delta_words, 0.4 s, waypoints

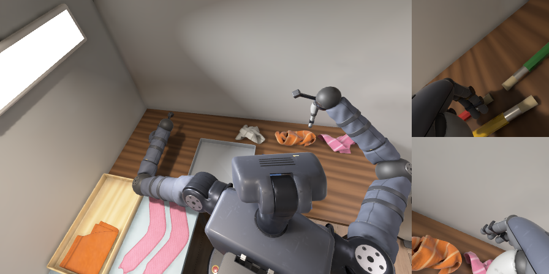R 378 698 617, 0 100 0, 47 0 88, 96, tips 15 -12 123, 21 106 124, 4 106 125, -13 107 122, -28 104 102. L -403 937 718, 0 100 0, 97 0 -24, 34, tips 15 -22 124, 24 -71 126, 6 -72 125, -10 -40 66, -22 -39 60. Base. Camera 972, -11 78 61, 99 14 0

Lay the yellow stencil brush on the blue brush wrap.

R right 0 L down 25 tipaway 0 close 1t500500500i500500500m500500500r500500500l501500500 B500500500
